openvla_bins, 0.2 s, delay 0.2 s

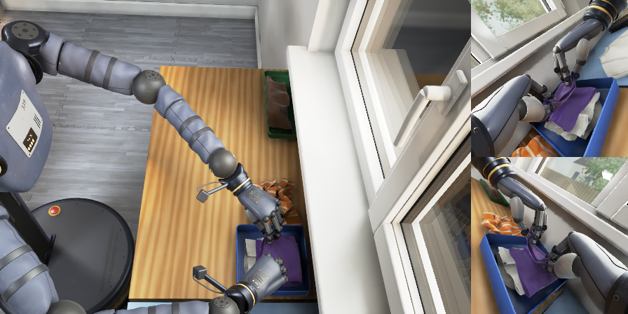R 84 274 1058, 27 20 94, 66 -75 -3, 0, tips 15 43 125, 21 54 127, 3 50 126, -13 47 122, -28 49 110. L 84 205 1109, 29 83 48, -68 -18 72, 0, tips 15 -48 122, 23 -58 127, 4 -57 127, -12 -46 121, -27 -50 109. Base. Camera 1846, 5 -59 -80

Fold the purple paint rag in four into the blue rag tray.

128 128 128 128 128 128 0 128 128 128 128 128 128 128 128 128 128 128 128 128 128 128 128 128 128 128 128 128 1 128 128 128 128 128 128 128 128 128 128 128 128 128 128 128 128 128 128
